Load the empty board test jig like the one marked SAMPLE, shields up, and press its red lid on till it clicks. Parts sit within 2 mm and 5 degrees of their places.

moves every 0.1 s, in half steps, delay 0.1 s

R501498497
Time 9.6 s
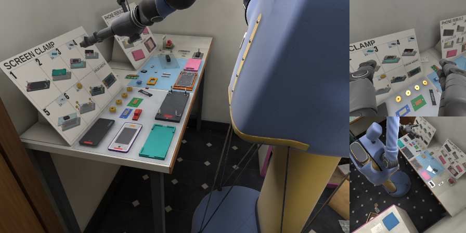C534 R443562458433549556567508574152t500408677i515590678m485590678e507425462

B497500495
B488501483
B477502467
B468504452
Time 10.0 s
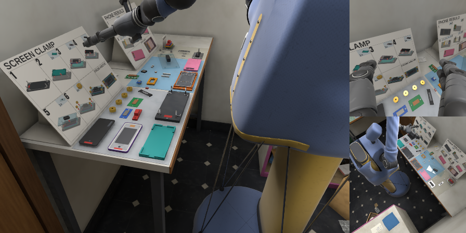C534 R446562463435550558570508571152t500408677i515590678m485590678e510425463

B460505441
B455506433
B453506431
B455506433
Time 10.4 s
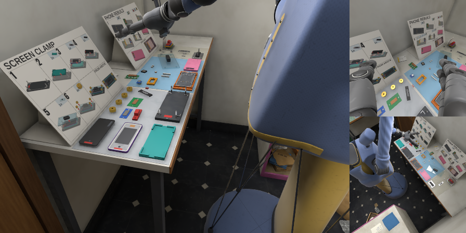C534 R473561483446549568581508558152t500408677i515590678m485590678e532425472

B459505440
B467504452
B477503467
R497500499 B489501484
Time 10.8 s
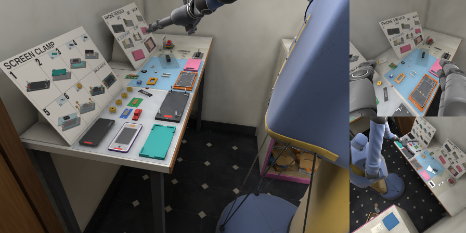C534 R498561497458549576589508544152t500408677i515590678m485590678e556425477

hold
hold
hold
hold
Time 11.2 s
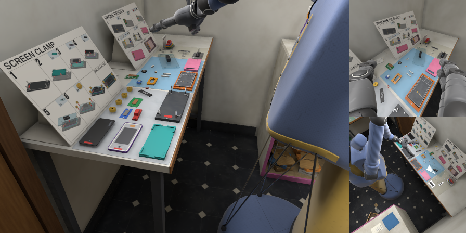C534 R499562499460550577590508542152t500408677i515590678m485590678e560425478

R504496494
R501498497
hold
hold
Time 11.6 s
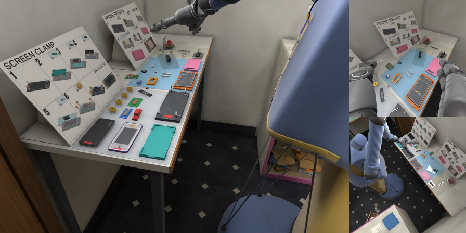C534 R500562498459549577590508542152t500408677i515590678m485590678e560425478

hold
hold
hold
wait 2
R494506489494500502500t500502500i500498500m500498500e509494488
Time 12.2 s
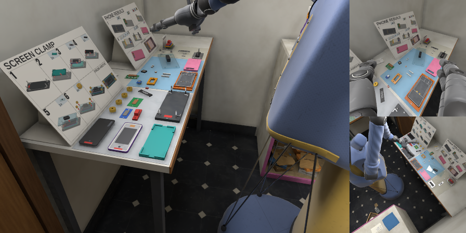C534 R500562499459550577590508542152t500408677i515590678m485590678e560425478

R486512484488500502500t500511500i500489500m500489500e517488481
R479516478482498502500t500512500i500488500m500488500e513490512
R474520475475498502500t500511499i500489499m500489499e506498557
R472526476469498503500t500508499i500490499m500490499
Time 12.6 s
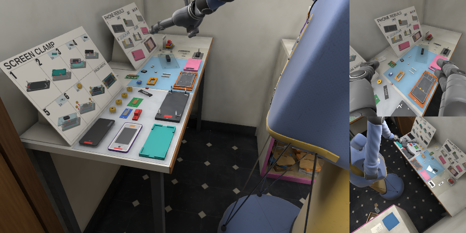C534 R497564496458554573590513542140t500418677i515580679m485580679e563423476

R473524478465498504500t500506500i500489500m500489500
R475522479463498505500t500506500i500488500m500488500e504520635
R477520478462498505500t500506500i500488500m500488500e507526642
R477520478462498505500t500507500i500488500m500488500e511528632
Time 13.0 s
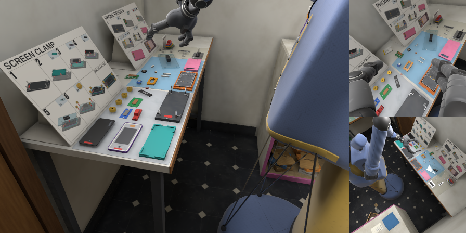C534 R491570491456569558589525538119t500426677i515568678m485568678e563425496

R477518478463498505500t500508500i500488500m500488500
R479520478463498505500t500509500i500488500m500488500
R477520478463498505500t500509500i500488497m500488497
R477520478463500505500t500509500i500488492m500488492
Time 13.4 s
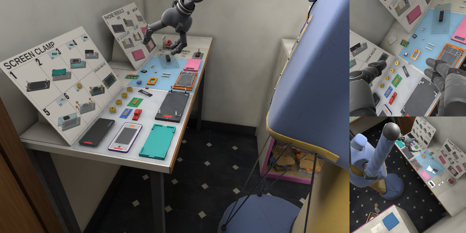C534 R486576486453580537588537530095t500436677i515553678m485553678e566431521

R475522479463500505500t500509500i500487486m500487486
R475524477463500505500t500509500i500489485m500489485e510560605
R472526476463502503500t500510497i500496493m500496493e507564595
R468530471466508495500t500512490i500498495m500498495
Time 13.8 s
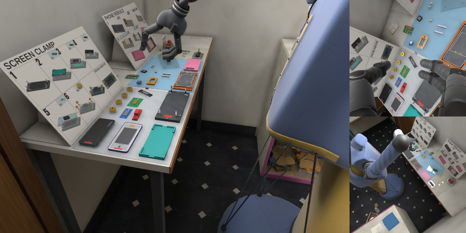C534 R480581482451586516587546519067t500447677i515536665m485536665e567442542

R462536467472510487500t500512486
R459540464479512478500t500511488i500500499m500500499
R459542462486514473500t500508498i500496498m500496498
R459540464491514469500t500497504i500500499m500500499
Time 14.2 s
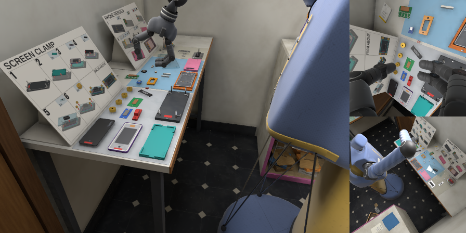C534 R473589475460592501592540503049t500462664i515534660m485534660e561454549

R462540467495514468500t500499500i500501500m500501500e427538452
R465544468497514467500t500501495i500500501m500500501e425540444
R466548470499514468500t500507495i500496499m500496499e424548442
R469554473498512471500t500501495i500501500m500501500e427554445
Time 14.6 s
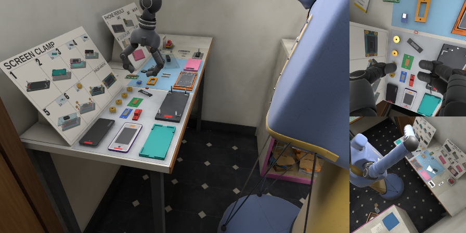C534 R465599469483598500598517491048t500463663i515534660m485534660e545462539

R475556477500510477500i500502500m500502500
R484546485502506487500
R494532489
R501516496
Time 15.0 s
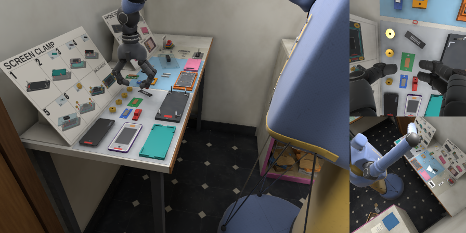C534 R460611464500600500599500483047t500465658i515534660m485534660e533471529

R501506497
hold
hold
hold
hold
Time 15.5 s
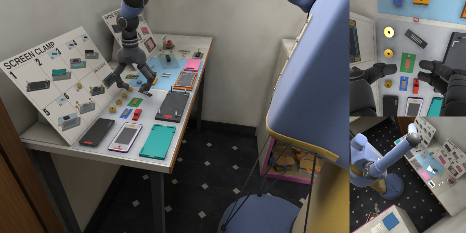C534 R459613464500600500599500483047t500465658i515534660m485534660e531473529

R501498497
R503496497
hold
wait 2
R501508496
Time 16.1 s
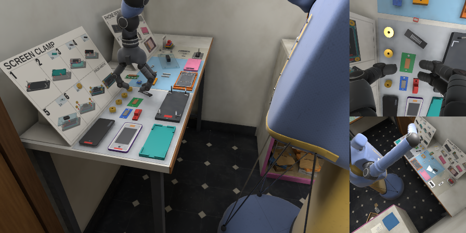C534 R460613464500600500599500483047t500465658i515534660m485534660e531473529

R502520493
R503530490500498500500
R503534490499498498500
R503530490
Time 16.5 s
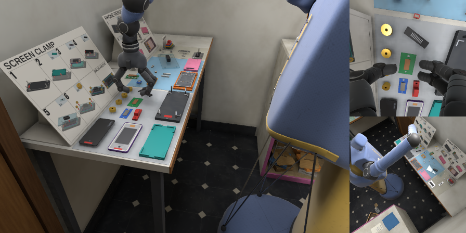C534 R460618463500600500599500484047t500465658i515534660m485534660e530476529

R502522493
R502510495
R503504497
R501500497
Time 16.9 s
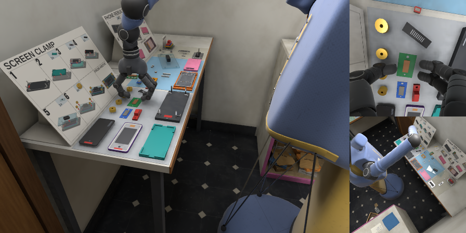C534 R460622462501600500599499484047t500465658i515534660m485534660e528479528

hold
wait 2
R501500496
R499502492500504500500
R497504491500508500500
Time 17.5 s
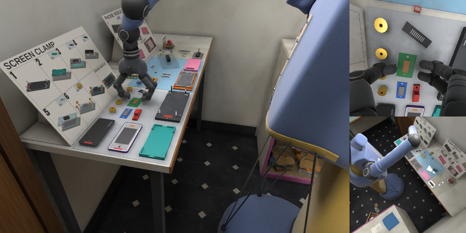C534 R460623462501600500599499484047t500465658i515534660m485534660e527480528

R497504491500510500500
R497504491500510500500
R498506490500510500500
R499506492e492508490
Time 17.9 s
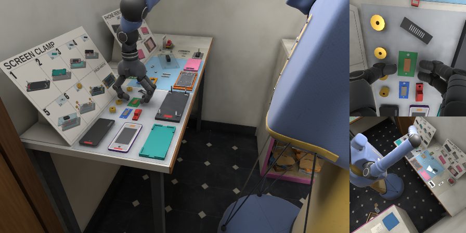C534 R459624460501600499597499477047t500465658i515534660m485534660e526482528

R501508496
R501508497
R501508497
R501508497
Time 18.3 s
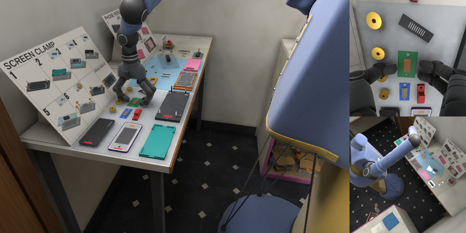C534 R459626460501600499597499475047t500465658i515534660m485534660e525483527

R501508496
R501498497t500500501i500500501
Rm500500501
hold
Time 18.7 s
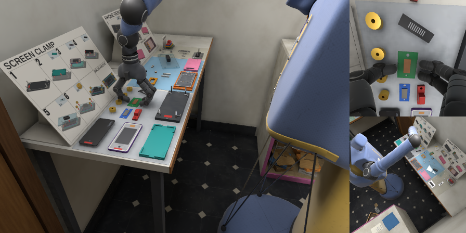C534 R459626460501600499597499475047t500464658i515534660m485534660e525483527

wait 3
Rt500503500i500496500m500496500
Rt500504500i500495500m500495500
Ri500495500m500495500
Rt500506500i500495500m500495500
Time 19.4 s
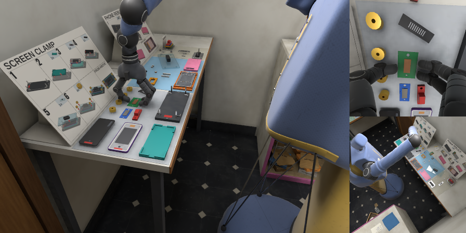C534 R459626460501600499597499475041t500467659i515531660m485531660e525483527

Ri500495500m500495500
R501500497502502499500t500501500i500495500m500499500
R501500497t500501499i500499499m500498499
R501500497500500500500t500503498i500498498m500497498
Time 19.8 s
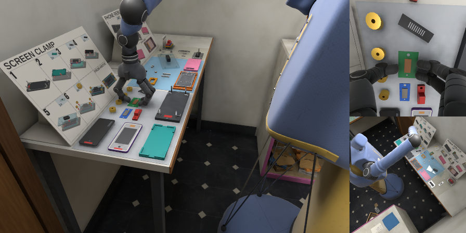C534 R459626459501600500597499474038t500468659i515528661m485529661e525483527

Rt500505498i500497498m500496498
hold
Rt500506498i500496499
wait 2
R501482497
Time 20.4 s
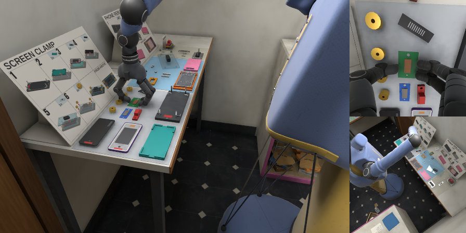C534 R459626460501600499597499475038t500468659i515529660m485529660e525483527

R502464499501500504500
R507440508500500511500
R515424518499500520500
R528420537499500528500e571440568
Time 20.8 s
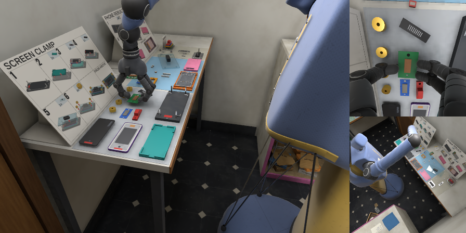C534 R460620460497600500597503475038t500469659i515529660m485529660e529479530

R539430554500500534500e587444581
R545444567501500538500e592458590
R550462573503500537500e589474589
R553474581507500536500e586482584
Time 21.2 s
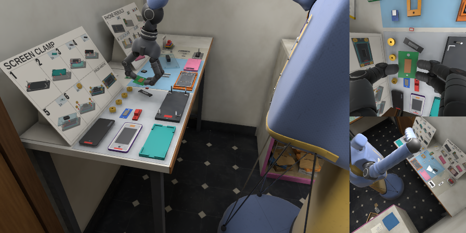C534 R466605471473596500593526475038t500469659i515529660m485529660e546467546

R556484584509502531500e579492578
R557490588509502520500e576498570
R556494590510502511500e574500565
R554496591510502503500e572500557
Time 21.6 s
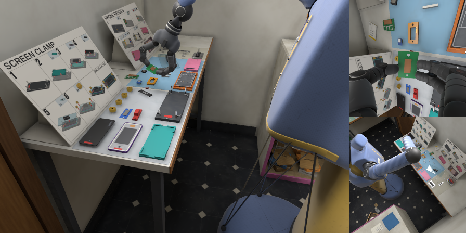C534 R478601490452588505585547476038t500469659i515529660m485529660e564463562

R554498591509502497500e570500553
R554498591511502496500e573508555
R555498588511502496500e575540573
R554498591511504494500e578544574
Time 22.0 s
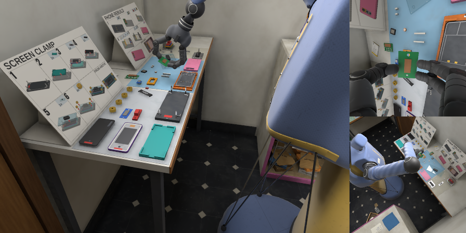C534 R489601510452587511584549479038t500469659i515529660m485529660e580463574

R555500593511504494500e581550573
R554498591511502494500e586554569
R553498589511502494500
R552496592510504492500e587546554
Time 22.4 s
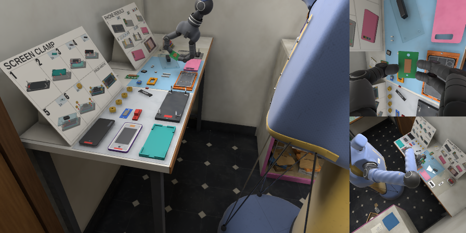C534 R501601531455588517586548481038t500469659i515529660m485529660e598474590

R552496590507504489500e589556553
R552498592501502480500
R553498594494502472500
R548498591488502466500
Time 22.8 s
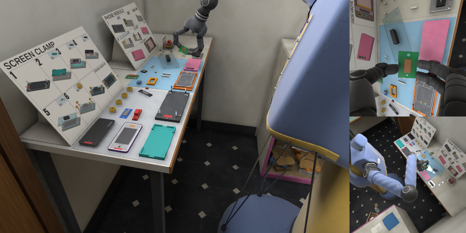C534 R513601551463591521589541481038t500469659i515529660m485529660e618483600

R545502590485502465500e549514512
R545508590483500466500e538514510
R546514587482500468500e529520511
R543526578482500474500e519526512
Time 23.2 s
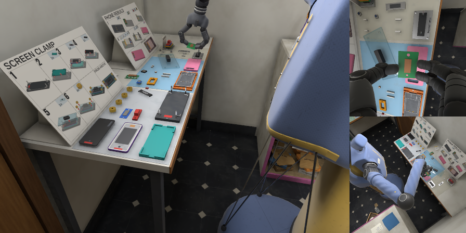C534 R524603571486598510596516478038t500469659i515529660m485529660e630487603

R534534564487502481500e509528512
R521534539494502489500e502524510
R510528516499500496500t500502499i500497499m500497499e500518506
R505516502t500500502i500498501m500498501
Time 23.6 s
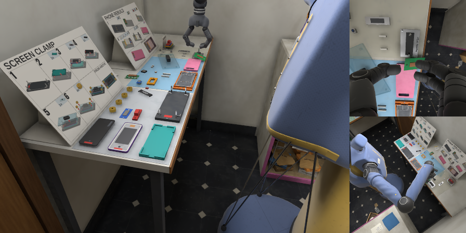C534 R531610584500600500597500477029t500474657i515525659m485525659e633492606

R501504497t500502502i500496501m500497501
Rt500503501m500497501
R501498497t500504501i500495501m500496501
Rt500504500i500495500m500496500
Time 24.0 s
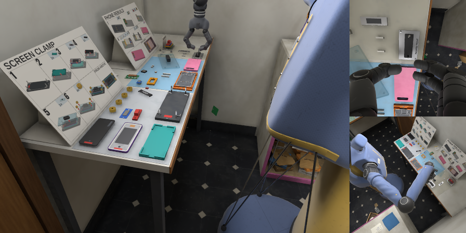C534 R532612585500600500597500477024t500476658i515522660m485522660e633493606

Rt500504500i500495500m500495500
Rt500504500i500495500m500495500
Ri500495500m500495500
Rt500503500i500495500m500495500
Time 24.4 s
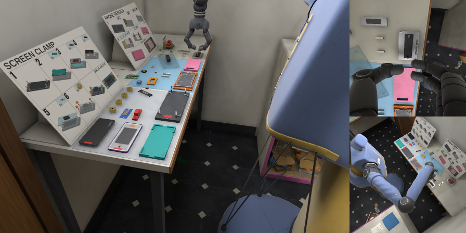C534 R532613585500600500597500477014t500480659i515516660m485517660e633493606

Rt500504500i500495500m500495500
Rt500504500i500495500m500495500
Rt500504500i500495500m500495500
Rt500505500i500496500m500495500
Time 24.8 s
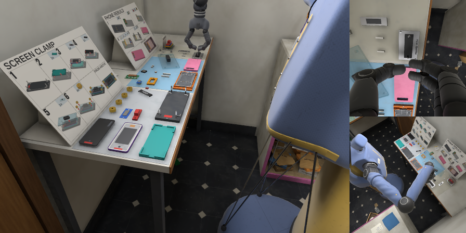C534 R532613585500600500597500477004t500485659i515511660m485511660e633493606

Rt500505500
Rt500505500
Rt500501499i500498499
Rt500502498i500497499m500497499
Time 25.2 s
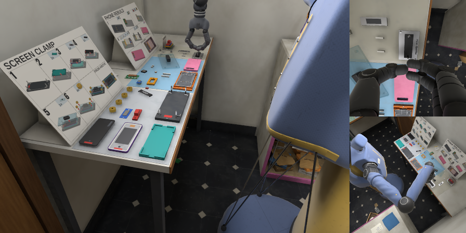C534 R532613585500600500597500477000t500490659i515507660m485507660e633493606

Rt500503497i500496498m500496498
R501494497
R501484497t500498499i500503499m500503499
R501472497t500486501i500517501m500517501
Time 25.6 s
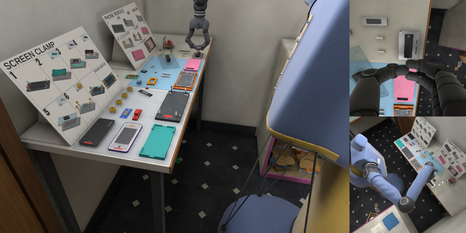C534 R532612585500600500597500477000t500491657i515505659m485505659e633493606

R518462498t500479502i500522501m500522501
R543458501t500476503i500525501m500525501
R568464505
R586476507e589518504
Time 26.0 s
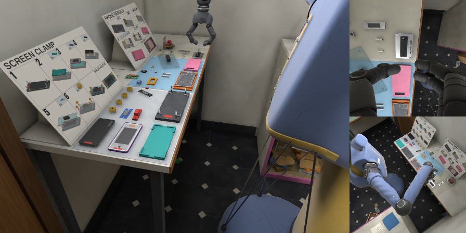C534 R538605586499600500597501477036t500469660i515528660m485528660e640492606

R592486507i500504500m500504500e592524503
R585488506e588530502
R567490503t500500498
R550490503
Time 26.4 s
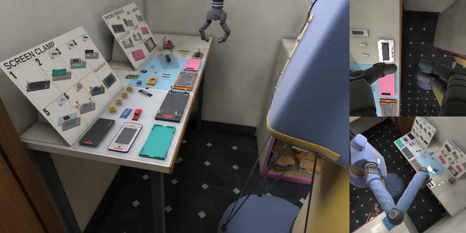C534 R556602588499600500597501477048t500464660i515534660m485534660e660497606

R530494500
hold
hold
hold
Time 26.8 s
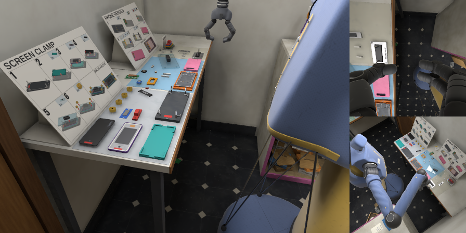C534 R562601588499600500597500477047t500464658i515534660m485534660e667500606

R501496497
hold
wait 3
R499496496
hold
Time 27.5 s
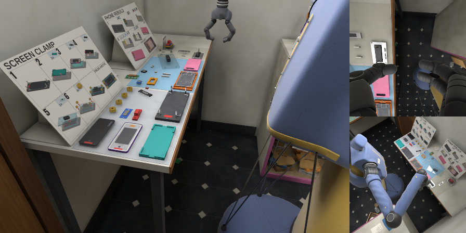C534 R562601588500600500597500477047t500464658i515534660m485534660e666500606

R501496496
hold
hold
R517504489505498502500
R537514480511494507500
